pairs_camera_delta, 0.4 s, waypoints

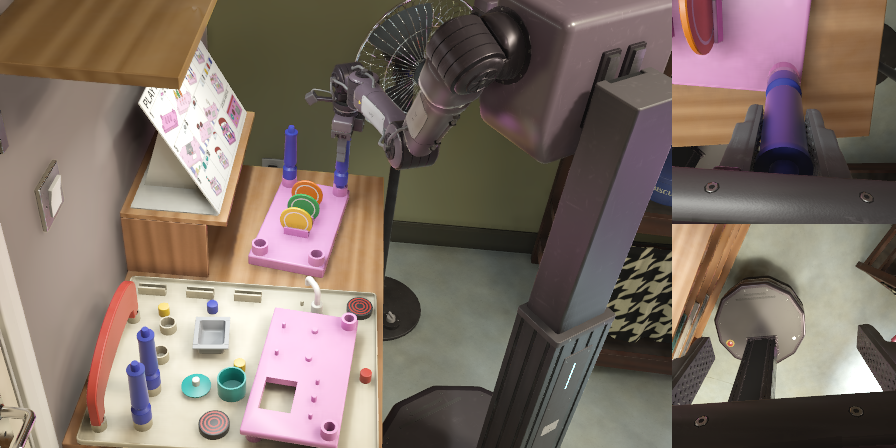R 350 -405 1762, -7 77 63, 85 -29 44, 110. L 17 -177 1930, -7 77 63, 21 -61 77, 31. Base. Camera 1995, 7 -77 -63

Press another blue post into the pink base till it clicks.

R: position x=+1 y=+0 z=-1 rotation rx=-0.1 ry=+0.0 rz=+0.0 | L: position x=-1 y=+14 z=+10 rotation rx=+0.0 ry=+0.0 rz=+0.1 grip=-11 | base forward=+0 left=+0 turn_left=+0.0
